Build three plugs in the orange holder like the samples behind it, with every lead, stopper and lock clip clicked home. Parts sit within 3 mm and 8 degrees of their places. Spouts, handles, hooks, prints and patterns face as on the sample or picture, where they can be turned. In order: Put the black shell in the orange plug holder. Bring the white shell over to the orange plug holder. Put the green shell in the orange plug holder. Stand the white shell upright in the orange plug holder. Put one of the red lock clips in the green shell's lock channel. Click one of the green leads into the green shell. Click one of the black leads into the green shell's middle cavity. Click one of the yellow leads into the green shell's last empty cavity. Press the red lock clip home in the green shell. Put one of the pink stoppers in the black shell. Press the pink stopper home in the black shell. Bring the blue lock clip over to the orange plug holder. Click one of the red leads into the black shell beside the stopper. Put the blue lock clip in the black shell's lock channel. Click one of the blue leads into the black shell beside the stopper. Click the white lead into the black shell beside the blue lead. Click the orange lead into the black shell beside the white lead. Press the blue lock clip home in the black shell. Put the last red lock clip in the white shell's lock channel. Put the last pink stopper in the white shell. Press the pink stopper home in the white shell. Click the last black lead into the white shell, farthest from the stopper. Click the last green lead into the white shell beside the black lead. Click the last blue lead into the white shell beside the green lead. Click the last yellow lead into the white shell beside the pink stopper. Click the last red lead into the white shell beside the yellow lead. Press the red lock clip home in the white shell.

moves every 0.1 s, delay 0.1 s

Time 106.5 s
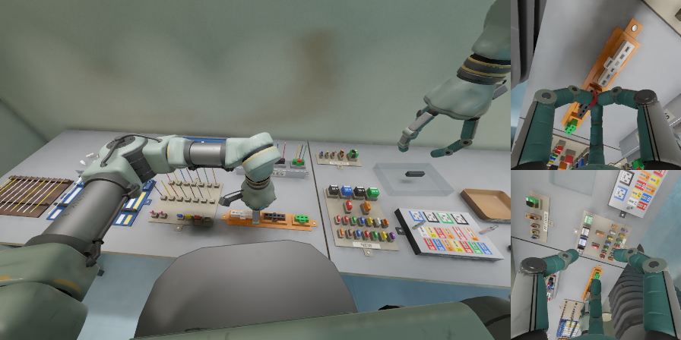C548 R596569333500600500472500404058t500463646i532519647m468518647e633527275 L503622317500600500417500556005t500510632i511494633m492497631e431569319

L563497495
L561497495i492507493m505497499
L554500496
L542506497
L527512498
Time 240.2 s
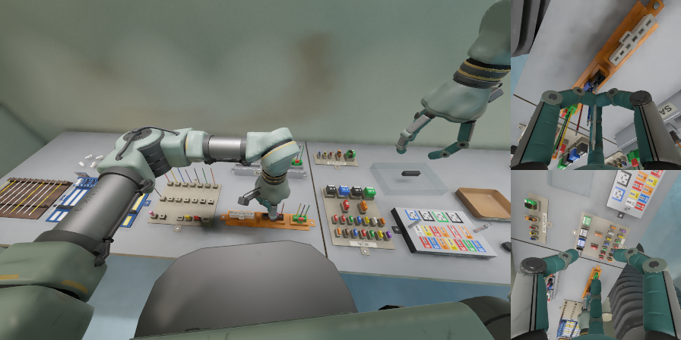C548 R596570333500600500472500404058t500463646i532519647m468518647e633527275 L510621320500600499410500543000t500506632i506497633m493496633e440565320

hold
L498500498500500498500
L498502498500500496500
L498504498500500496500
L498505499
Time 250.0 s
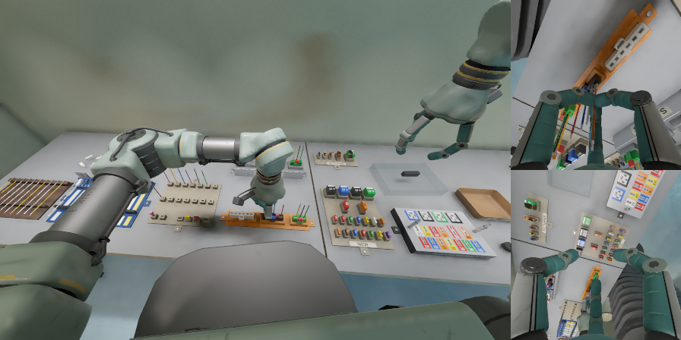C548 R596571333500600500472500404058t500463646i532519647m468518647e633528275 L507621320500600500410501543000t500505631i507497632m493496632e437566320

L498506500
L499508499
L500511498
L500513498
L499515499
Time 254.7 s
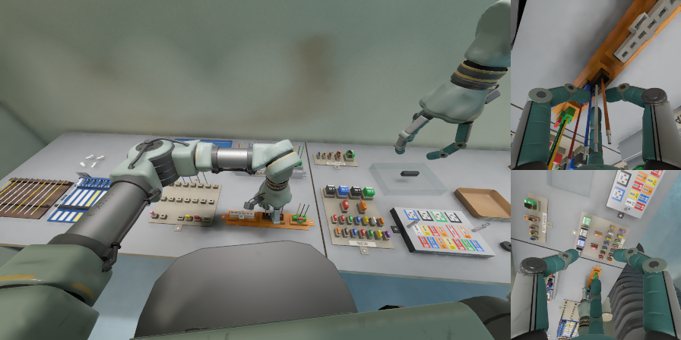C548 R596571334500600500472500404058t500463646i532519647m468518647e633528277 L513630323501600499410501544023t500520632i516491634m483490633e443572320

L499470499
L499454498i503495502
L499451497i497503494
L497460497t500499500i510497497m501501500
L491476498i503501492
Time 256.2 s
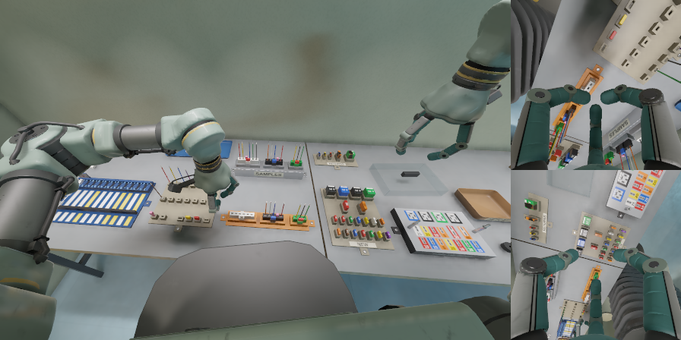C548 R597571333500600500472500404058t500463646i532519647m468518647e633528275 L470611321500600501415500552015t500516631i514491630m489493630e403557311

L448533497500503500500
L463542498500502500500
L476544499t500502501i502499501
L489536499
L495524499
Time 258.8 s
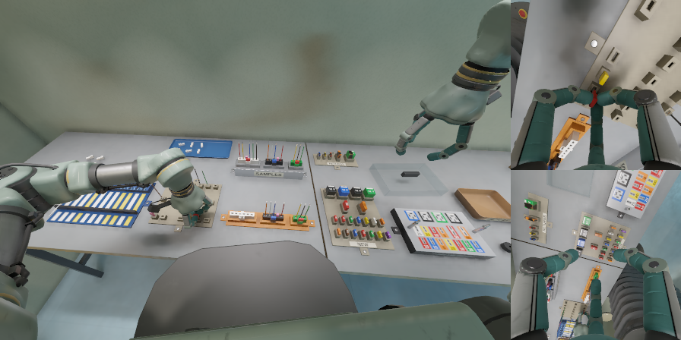C548 R597571333500600500472500404058t500463646i532519647m468518647e634528275 L451634320500600500417500556005t500510631i511494632m492497630e385569297

L540479498
L552488498
L558492499
L558495498
L555497498
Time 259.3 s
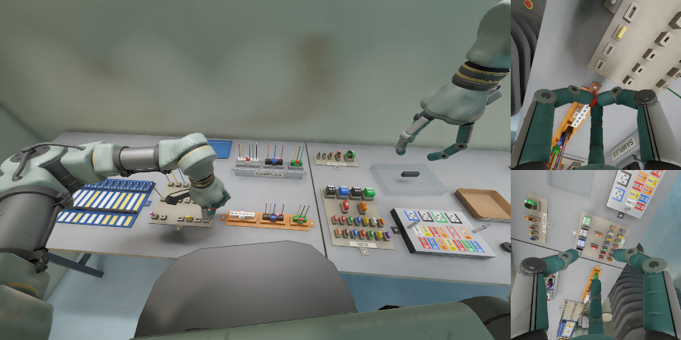C548 R597571333500600500472500404058t500463646i532519647m468518647e633528275 L469624320500600500417500556005t500510631i511494632m492497630e400566308

L543503498i492506494m504497499
L531510498
L516514498
L506513498
L500508499
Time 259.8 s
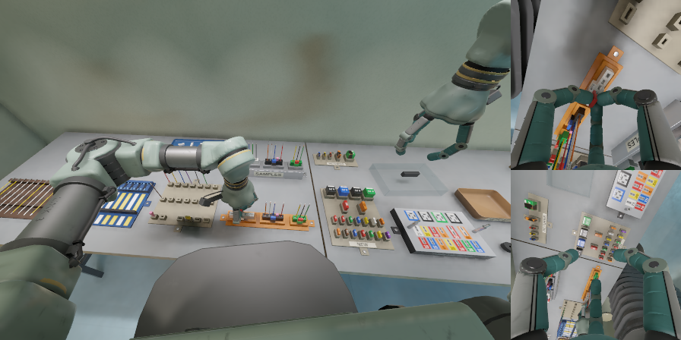C548 R596571333500600500472500404058t500463646i532519647m468518647e633528275 L487627320500600500417499556005t500510631i511494632m492497631e417569316

hold
hold
L500499499
hold
Li492507493m504496500
hold
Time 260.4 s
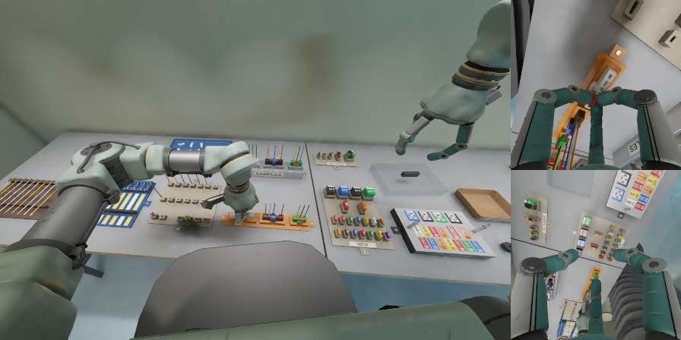C548 R596571333500600500472500404058t500463646i532519647m468518647e633528275 L488629320500600500417500556005t500510631i511494632m492497631e418571315

L498500498501500501500
L498501498502501501500
L498503498502501502500
L498504498502501501500
L499506498
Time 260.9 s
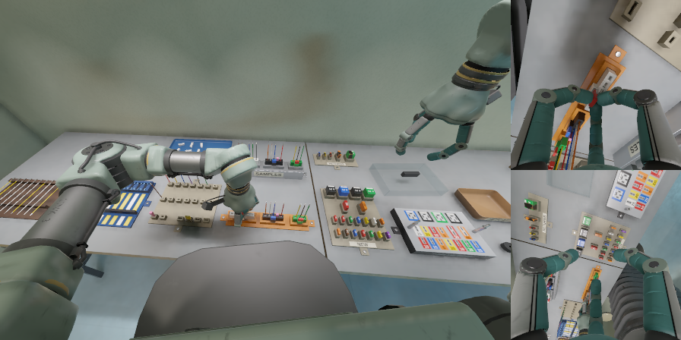C548 R596571333500600500472500404058t500463646i532519647m468518647e633528275 L488630320498600502418497557005t500510631i512494632m492496632e418571316

L499508499t500498499
L499507499
L499505499
hold
hold
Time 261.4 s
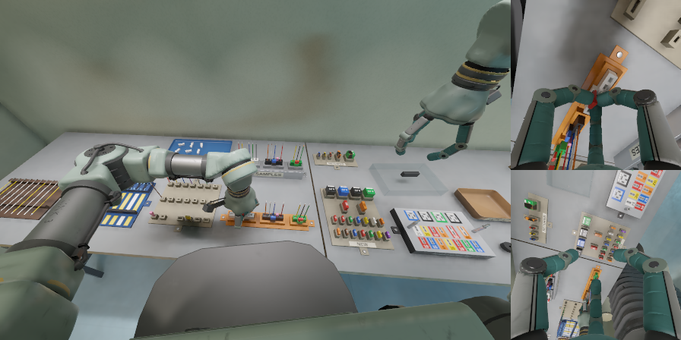C548 R596571333500600500472500404058t500463646i532519647m468518647e633528276 L488632320498600503418497557005t500509630i512495631m492495632e418572316

L498500499t500500501i491505495m504498498
L498497499
L498495499
L499494499
L499494499
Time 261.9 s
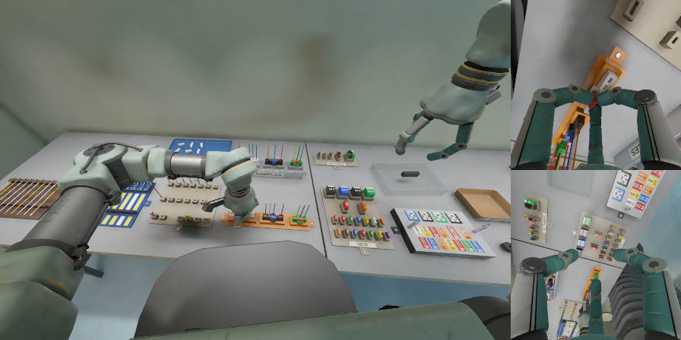C548 R596571333500600500472500404058t500463646i532519647m468518647e633528275 L487632320498600503418497557005t500510631i512495631m492495632e418572315

hold
hold
hold
L499499499500499498500
L499499499501497495500
L499499499502496491500
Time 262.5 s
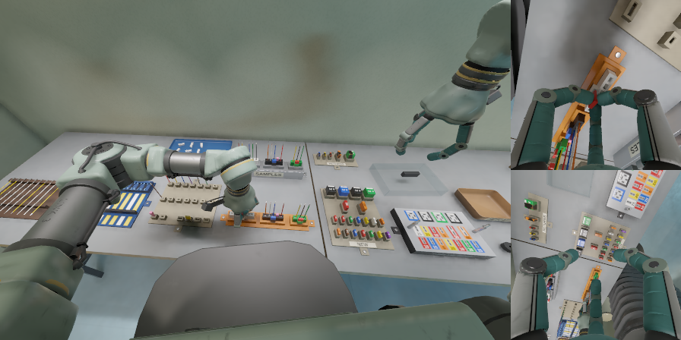C548 R596571333500600500472500404058t500463646i532519647m468518647e633528275 L487631320499600503418497557005t500510631i512495631m492495632e418571315

L499499499502495489500
L499499500502495490500
L499500499501496493500
L500499499501498496500i491504494m505499497
hold
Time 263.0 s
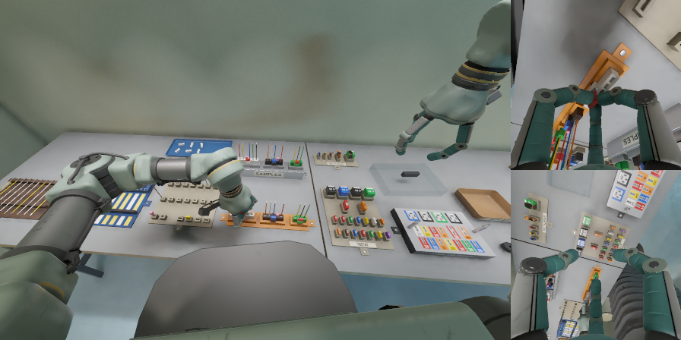C548 R596571333500600500472500404058t500463646i532519647m468518647e633528275 L488631320512599506414507551005t500510631i512495631m492495632e411577311

hold
hold
L499499499
hold
L499500499501500500500
L499500499502500500500
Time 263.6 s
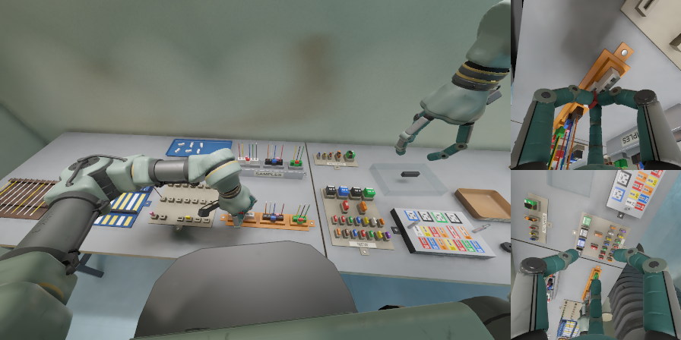C548 R597571333500600500472500404058t500463646i532519647m468518647e633528275 L488631320513599506414508550005t500510631i511495631m492495632e410577311

L499501499
hold
L499501499i491503495
L499501499
L499502499
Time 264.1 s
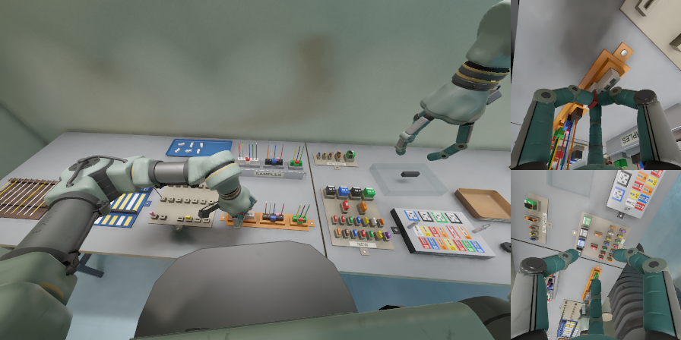C548 R597571333500600500472500404058t500463646i532519647m468518647e633528275 L488632320513599508414508550005t500510632i511494631m492495632e410578311

L499502499
Lt500498499m505501497
hold
hold
L499500499500499500500m505500497
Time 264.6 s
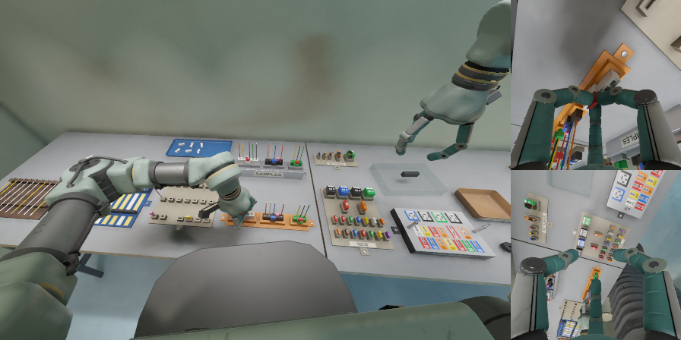C548 R597571333500600500472500404058t500463646i532519647m468518647e633528276 L488632320513599508414508550006t500510632i511494631m492494632e410578311

L499500499500497500500
L499501499
L499502499
L499502499
L499502499
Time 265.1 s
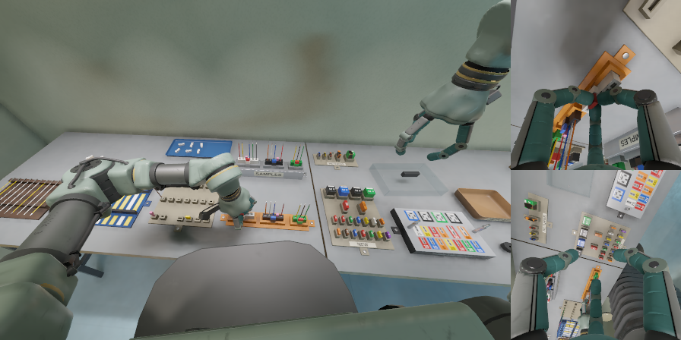C548 R596571333500600500472500404058t500463646i532519647m468518647e633528275 L488633320513599508413508548006t500510632i511494631m492494632e410579310

hold
hold
hold
Li494503497m504500498
Lt500499499i498501499m501500499
Lt500501500i501500500m499500500
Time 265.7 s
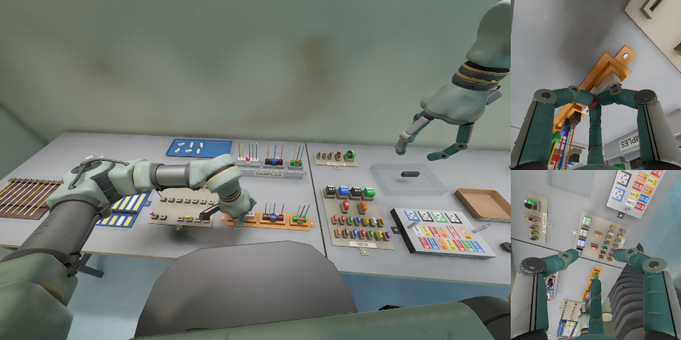C548 R596571333500600500472500404058t500463646i532519647m468518647e633528275 L488634320513599508413508548006t500510632i511494631m492494632e410580310

Lt500502500i502499500m498499500
Lt500504500i502498500m497498500
Lt500505500i503498500m496497500
Lt500505500i504497500m495497500
Li502499501
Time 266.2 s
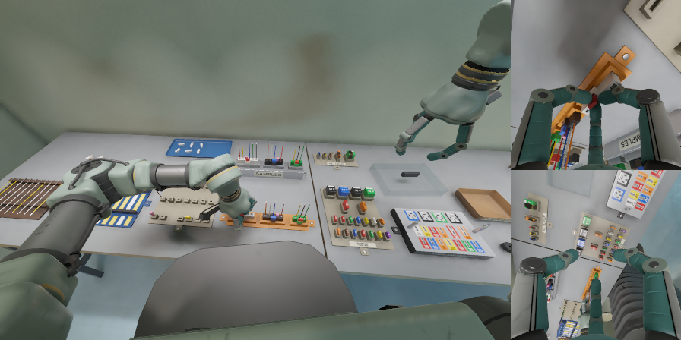C548 R597571333500600500472500404058t500463646i532519647m468518647e633528275 L487634320513599508413508548013t500514632i513492632m489493632e410580310

Lt500502501m497499501
hold
L499498499t500501501
L499492499
L497485499t500499500m501500500
L487482499t500497499i497502498m503502498
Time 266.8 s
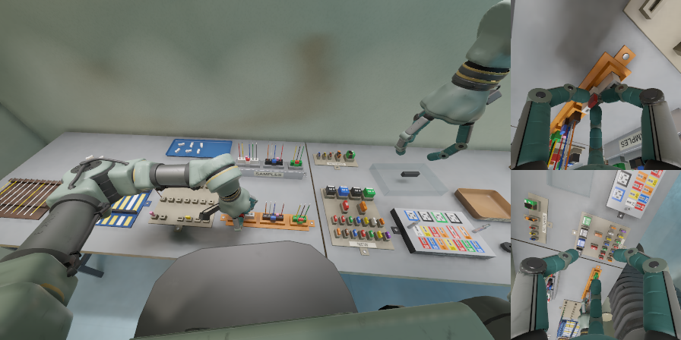C548 R597571333500600500472500404058t500463646i532519647m468518647e633528275 L487633320513599508413508548020t500518633i516491633m485491633e410579310

L474485500500501501500t500495497i494503496m506504496
L457490500499502502500t500499500i499500500m500501500
L446496501498502503500t500501501
L439499501498502503500m497498502
L437500501498502503500
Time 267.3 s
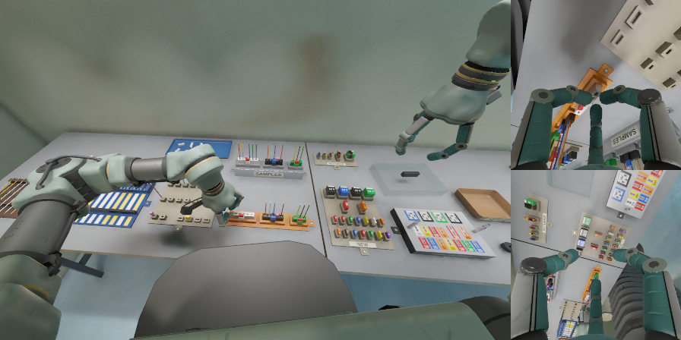C548 R596571333500600500472500404058t500463646i532519647m468518647e633528275 L474628320511599507413506550014t500515632i513492631m487493631e398574306

L437500501498502504500
L437500500498502504500
L437500501499502504500
L437500501499502503500
L437501501498502503500e468483464
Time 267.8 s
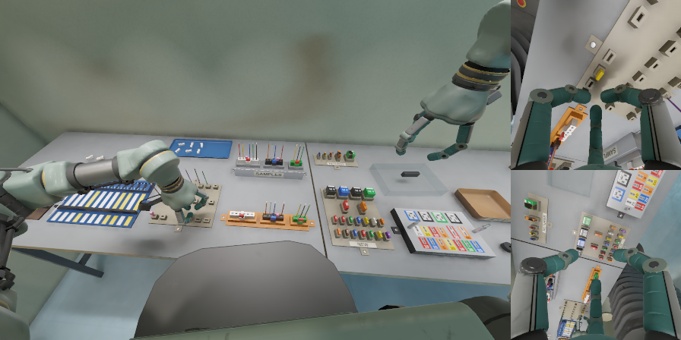C548 R597571333500600500472500404058t500463646i532519647m468518647e634528275 L446628321506600504415503552017t500516633i514492632m486492632e378568290

L438501500498502503500e473484466
L444500501498502503500e479487471
L452499501499502503500
L465499500499502503500
L477500499
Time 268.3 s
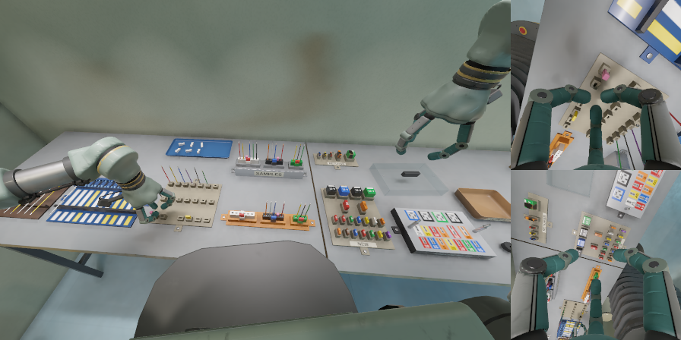C548 R597571333500600500472500404058t500463646i532519647m468518647e634528276 L419629322502600501417501555017t500516633i514492632m486492632e366562275

L489499499
hold
hold
L500499499
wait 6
L501504499
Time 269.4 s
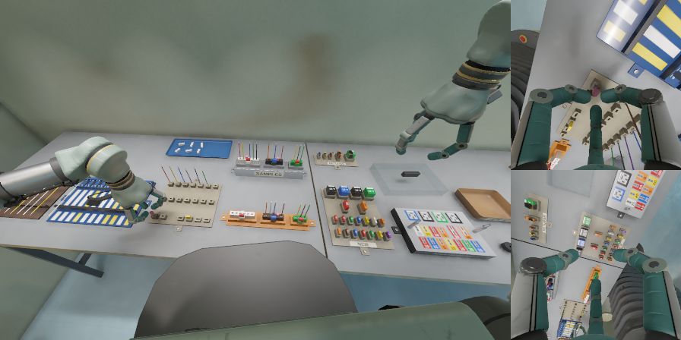C548 R597571333500600500472500404058t500463646i532519647m468518647e634528276 L413629322500600500417500556017t500516633i514492632m486492632e364561272

L501509499
L501512499
L500512500t500495500i497502500m503502500
L500509500i496503500m504502500
L500505499t500495500
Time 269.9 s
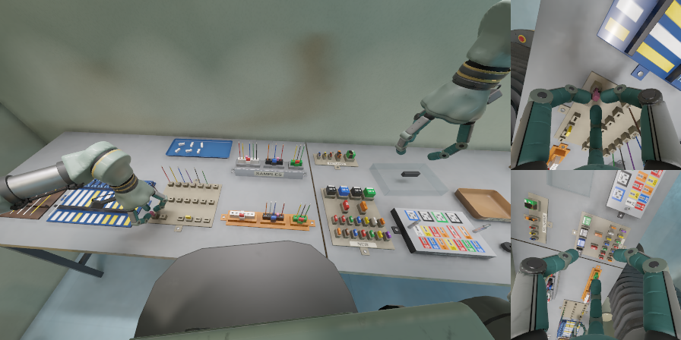C548 R597571333500600500472500404058t500463646i532519647m468518647e634528276 L413633322500600500417500556016t500515633i514492632m486492632e364563272

L500502499t500495500i496503500m504502500
Lt500500499i498501500m500500501
Lt500495496i493504495m507504495
Lt500490492i486508488m514508488
Lt500485489i481511482m520511482
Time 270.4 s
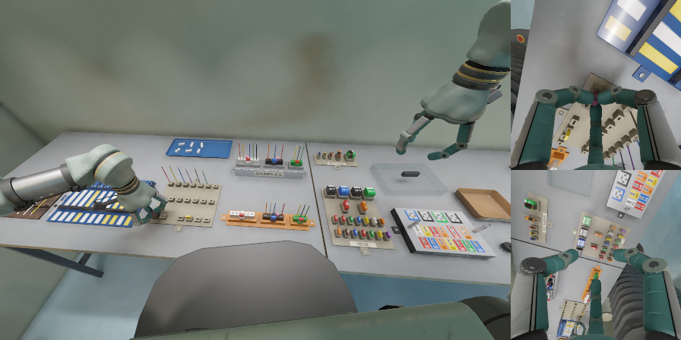C548 R597571333500600500472500404058t500463646i532519647m468518647e634528276 L413634322500600500417500556006t500510632i510495632m490494632e365564272

L500498499i482510483m518510483
L500491499m518510484
L501483499
L505472499t500490492i486508488m514508488
L512466499t500491494i487508490m513507490
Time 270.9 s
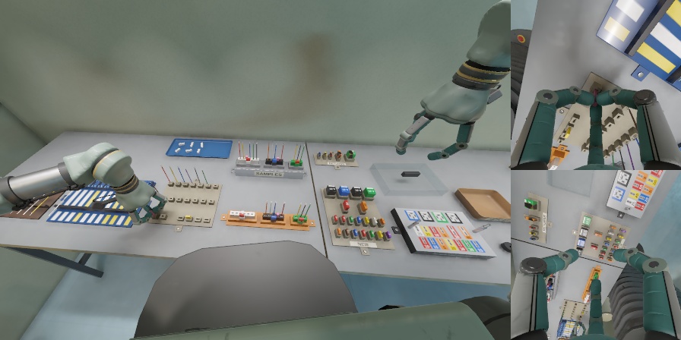C548 R597571333500600500472500404058t500463646i532519647m468518647e634528276 L413632322500600500417500556005t500510632i509494632m490494631e364563272

L527470499
L541481499i487508489
L554490499
L559495499
L562497499
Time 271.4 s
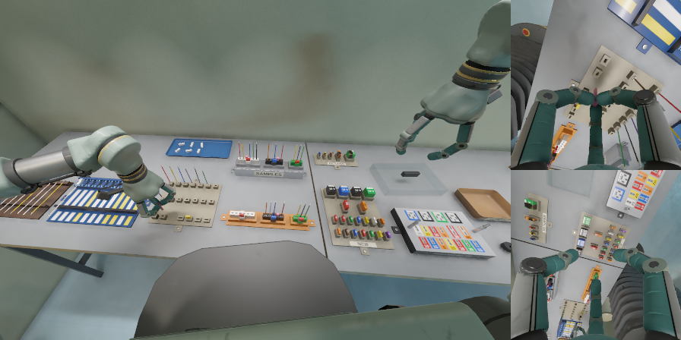C548 R597571333500600500472500404058t500463646i532519647m468518647e634528276 L427622322500600500417500556005t500510632i509494632m490494632e370560281

L562497498
L562497498
L562497499
L562497499
L562497499
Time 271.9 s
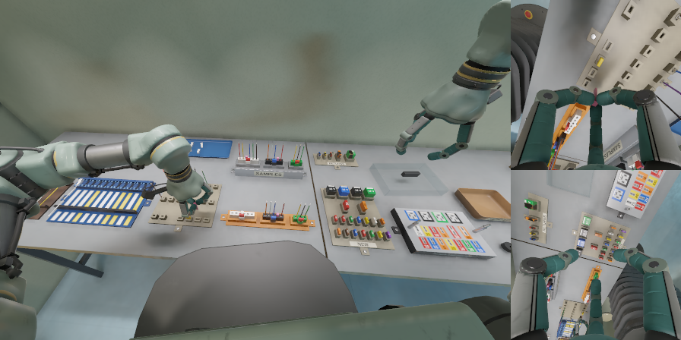C548 R597571333500600500472500404058t500463646i532519647m468518647e633528275 L455621322500600500417500556005t500510632i509494632m490494632e388563301

L560497499
L556498499
L545504498
L532511498
L517515498
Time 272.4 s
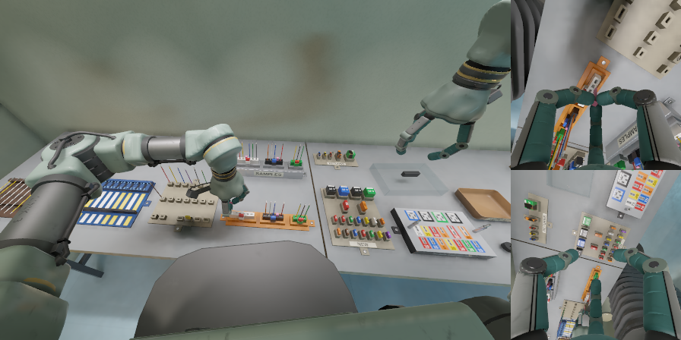C548 R597571333500600500472500404058t500463646i532519647m468518647e633528275 L482620322500600500417500556005t500510632i509495632m490494632e412565315

L507514499
L501508499
hold
hold
hold
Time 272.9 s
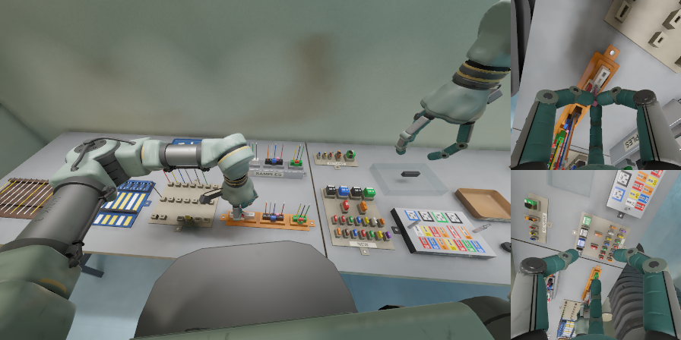C548 R596571333500600500472500404058t500463646i532519647m468518647e633528275 L487626322500600500417500556005t500510632i509495632m490494632e417569316

L499499499
hold
L498499499
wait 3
L498499499499498499500
L497500500498497498500
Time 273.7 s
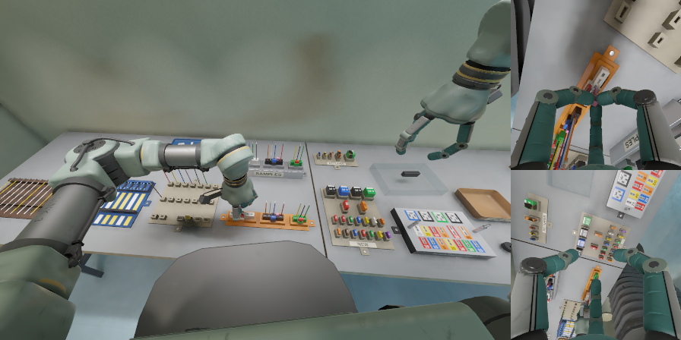C548 R596571333500600500472500404058t500463646i532519647m468518647e633528275 L486626322500600500417500556005t500510632i509495632m490494632e416569315

L497501500498497498500
L498501499
L499502498
L499504499
L499505499
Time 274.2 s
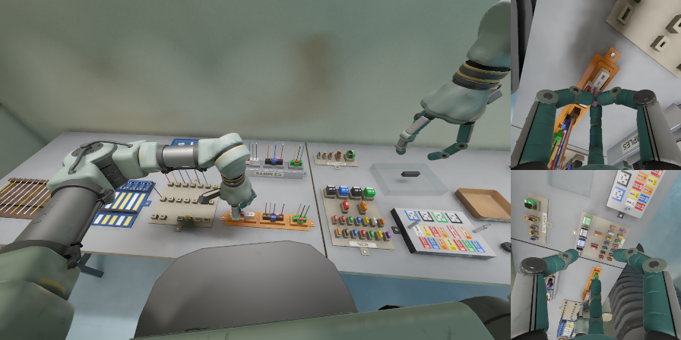C548 R596571333500600500472500404058t500463646i532519647m468518647e633528275 L486627322502600498415503553005t500510632i509495632m490494632e415571315

L499506499
L499506499
L499505499
hold
hold
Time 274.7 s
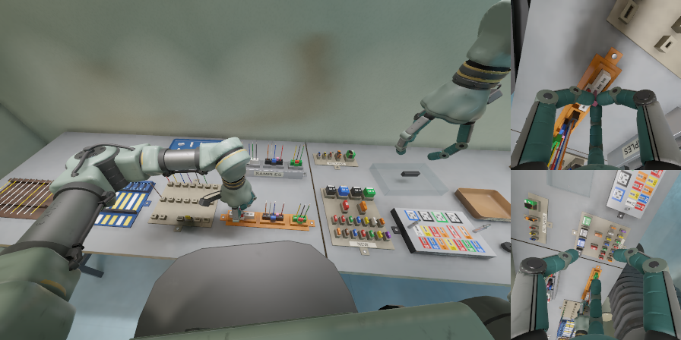C548 R596571333500600500472500404058t500463646i532519647m468518647e633528275 L486630322502600498415503553005t500510632i509494632m490494632e415572314

hold
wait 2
L499499499t500494496i491506493m509504494
Lt500499499i498502499m502501499
Lt500501500i501500500m499500500
Lt500503500i502499500m498499500
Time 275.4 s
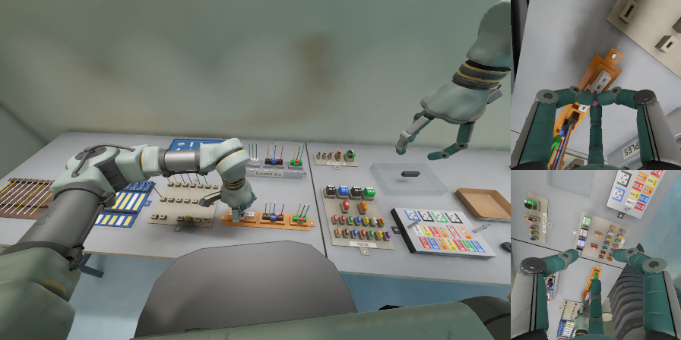C548 R596571333500600500472500404058t500463646i532519647m468518647e633528275 L486630322502600498415503553006t500510632i510495632m490494632e415573314

Lt500504500i503498500m497498500
Lt500505500i504497500m496498500
Lt500505500m496498500
Lm498499500
hold
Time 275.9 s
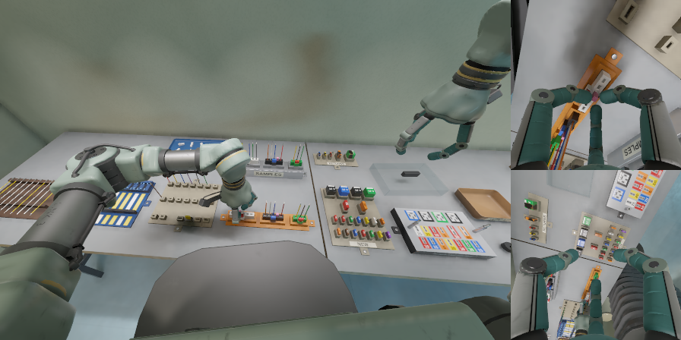C548 R596571333500600500472500404058t500463646i532519647m468518647e633528275 L486630322502600498415503553016t500516632i514492632m486492632e415573314

hold
L500498500t500503500i503499500m498498500
L500496504500501500500
L501494508501502501500i502499500
L501495511
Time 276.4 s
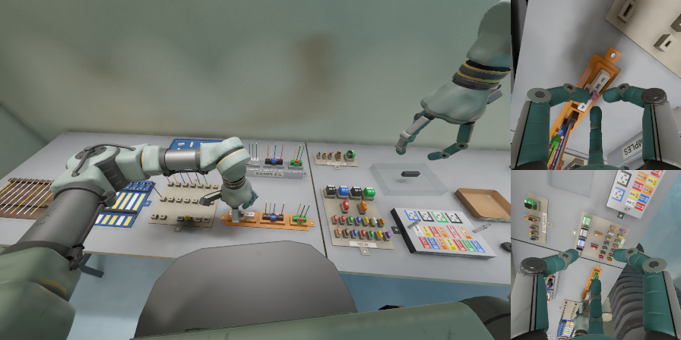C548 R596571333500600500472500404058t500463646i532519647m468518647e633528275 L486630323502600498416503554023t500520632i517491632m483490632e415572314

L501499511502502502500
L500503507
L499507503
L499511499
L499515499m500500501
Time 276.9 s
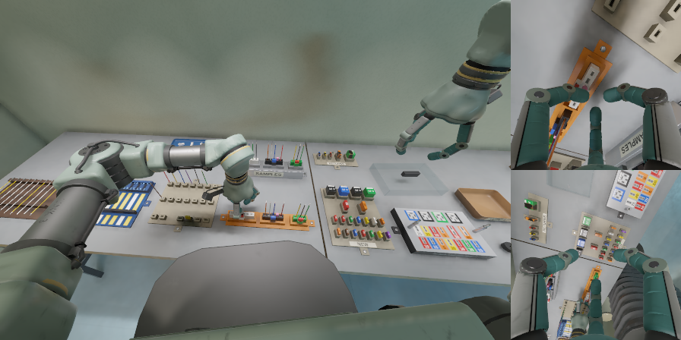C548 R596571333500600500472500404058t500463646i532519647m468518647e633528275 L486630327500600500417500556023t500520632i516491631m483490632e417571315

L499517499
L498518500i504497506
L498515500500500500500i507495510
Li509494513
Li511493515
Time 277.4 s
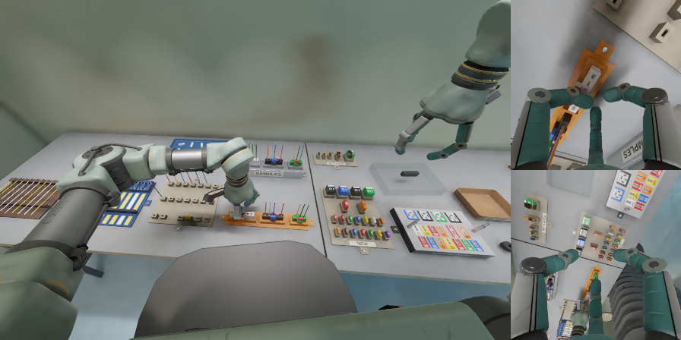C548 R596571334500600500472500404058t500463646i532519647m468518647e633528277 L487633327500600499417501556020t500520632i512494623m483490633e417573316

Li512492516
L498513500i513491517
L498511499i515490518
L498503499i516489518
L496497500t500495501i506495512m504503500
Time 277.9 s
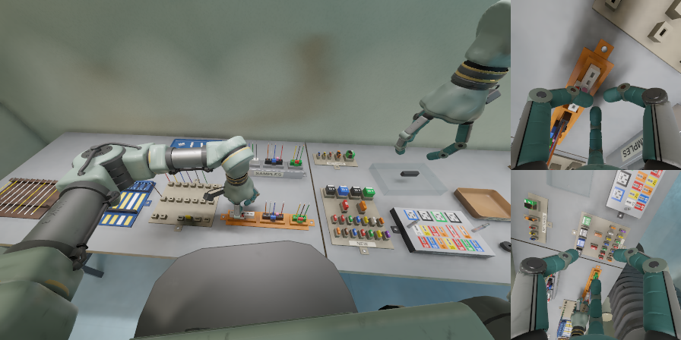C548 R596571334500600500472500404058t500463646i532519647m468518647e633528277 L487632328500600499417501556020t500520632i512494627m483490633e417573316

L492494502501499500500t500498500i504497505m502501499
L486492505t500494497i496503497m508505495
L476483512501497500500t500489493i487509489m515509489
L467473519501497500500t500484490i480512483m520511484
L461468524501496500500t500488493i485509488m515508489
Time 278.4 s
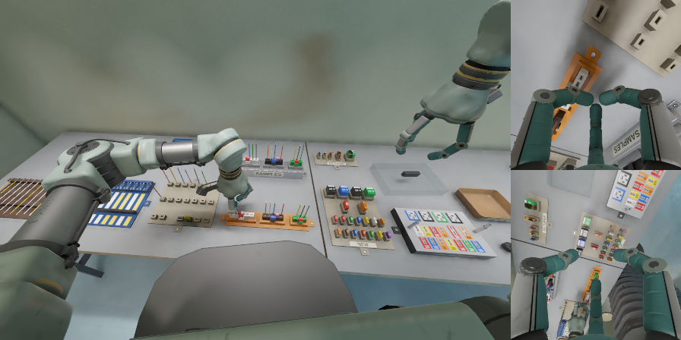C548 R596571333500600500472500404058t500463646i532519647m468518647e633528275 L481627330500600499416500554002t500511628i507496628m493496627e414569314

L458467526500496500500t500506505i507496506m494495506
L458468528500496500500
L456470528500496500500
L455477529500496500500t500503502m496498503
L454484529500495500500
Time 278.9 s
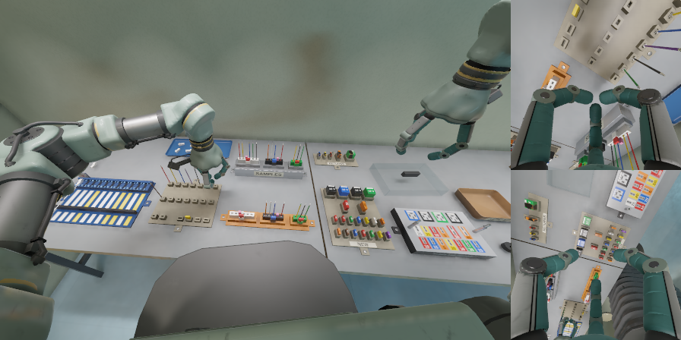C548 R597571333500600500472500404058t500463646i532519647m468518647e633528275 L462613343500600499413500549012t500515632i512493632m488493632e401558310

L458494526500496500500
L465500522501496500500
L476503515
L485503509
L493502503
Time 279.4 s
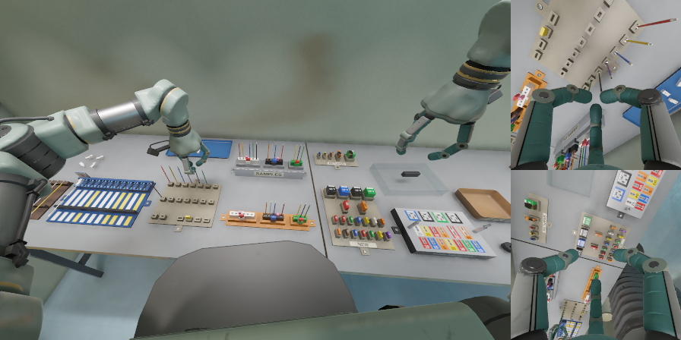C548 R597571333500600500472500404058t500463646i532519647m468518647e634528275 L446612354501600500410501544014t500515633i513493633m487493633e394554306

hold
hold
L499505501
L500512502500499500500
L500524501
L500532499
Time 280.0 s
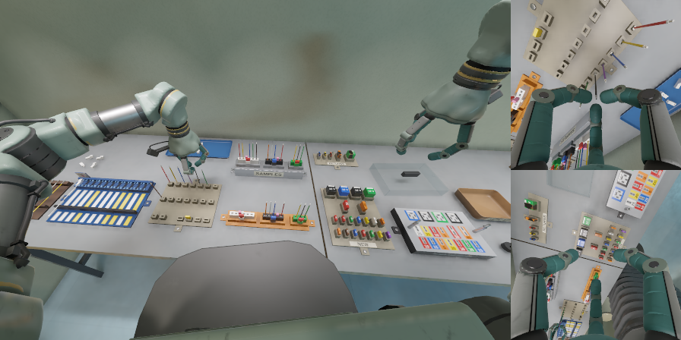C548 R597571333500600500472500404058t500463646i532519647m468518647e633528275 L445614355500600500410500543014t500515633i513493633m487493633e394555306

L499534497
L499530497t500496500i496502500m504502500
L499521497t500495500i495502500
L499514497t500495500m505503500
Lt500495500i495502500m505503500
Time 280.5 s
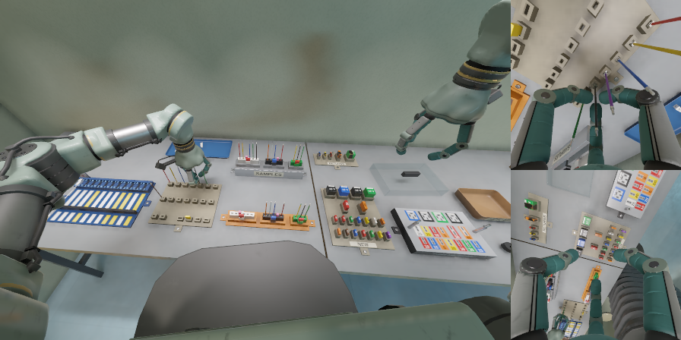C548 R597571333500600500472500404058t500463646i532519647m468518647e633528275 L445628355500600499410500543008t500512633i511494633m490494633e395564305

Lt500495500i495503500m505503500
Lt500495500m504503500
L499499499t500497497i495503495m505503495
Lt500489490i485509484m516509484
L499498499t500482483i476514472m524514472
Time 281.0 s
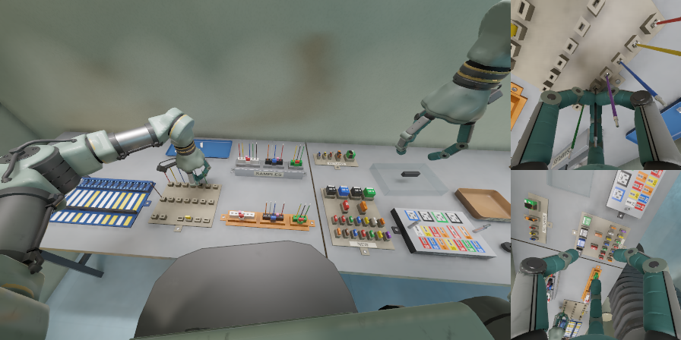C548 R597571333500600500472500404058t500463646i532519647m468518647e633528275 L445630355500600500410500543000t500507633i507496633m494497633e395565305

L499492499t500481482i474515470m526514470
L499482499t500481483i475514471m526513471
L499466499
L500454499
L502452497t500482483
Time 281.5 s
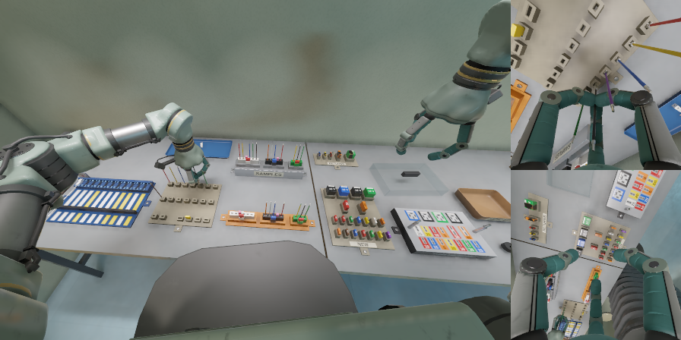C548 R597571333500600500472500404058t500463646i532519647m468518647e633528275 L445625355500600500410500543000t500506631i507496632m494497632e394562305

L505460494
L516475486
L529488478
L540497470
L547501465
